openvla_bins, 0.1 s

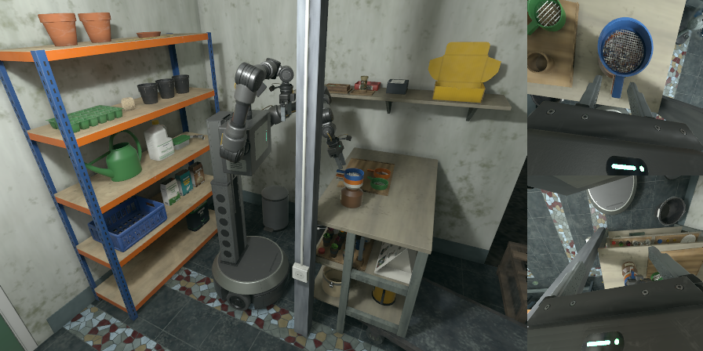R 120 -315 1582, 4 88 47, 32 -46 83, 110. L 431 -58 1664, 40 89 23, -49 42 -76, 46. Base. Camera 969, -4 -88 -47

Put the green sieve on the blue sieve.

128 128 128 128 128 128 255 141 121 136 129 135 133 106 128 128 128
